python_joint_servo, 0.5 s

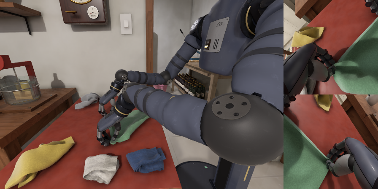R joints 29 13 -32 84 25 -68 1, 590 -83 814, -3 -3 -100, 87 49 -4, 4, tips 16 41 121, 21 60 124, 4 61 124, -12 59 121, -28 60 109. L joints 49 35 -76 100 24 -70 69, 537 118 814, -5 0 -100, -100 1 5, 4, tips 17 -42 121, 21 -60 124, 4 -61 124, -12 -59 122, -27 -61 109. Torso joints 734. Base. Camera 417 548 1161, -1 -94 -35, -100 2 -3
right.servo_j([0.514, 0.227, -0.557, 1.469, 0.441, -1.193, 0.009])
right.gripper.move(0.004)
right.move_thumb(0.016, 0.041, 0.121)
right.move_index(0.021, 0.060, 0.124)
right.move_middle(0.004, 0.061, 0.124)
right.move_ring(-0.012, 0.059, 0.121)
right.move_little(-0.028, 0.060, 0.109)
left.servo_j([0.856, 0.612, -1.334, 1.745, 0.414, -1.223, 1.207])
left.gripper.move(0.004)
left.move_thumb(0.017, -0.042, 0.121)
left.move_index(0.021, -0.060, 0.124)
left.move_middle(0.004, -0.061, 0.124)
left.move_ring(-0.012, -0.059, 0.122)
left.move_little(-0.027, -0.061, 0.109)
torso.move(0.734)
base.move(0.000, 0.000, 0.000)

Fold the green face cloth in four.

right.servo_j([0.511, 0.229, -0.557, 1.463, 0.442, -1.192, 0.006])
right.gripper.move(0.000)
right.move_thumb(0.017, 0.047, 0.120)
right.move_index(0.020, 0.053, 0.123)
right.move_middle(0.004, 0.057, 0.124)
right.move_ring(-0.012, 0.056, 0.121)
right.move_little(-0.027, 0.057, 0.109)
left.servo_j([0.855, 0.610, -1.336, 1.739, 0.417, -1.222, 1.204])
left.gripper.move(0.000)
left.move_thumb(0.016, -0.048, 0.120)
left.move_index(0.021, -0.053, 0.123)
left.move_middle(0.004, -0.057, 0.124)
left.move_ring(-0.012, -0.056, 0.122)
left.move_little(-0.028, -0.058, 0.109)
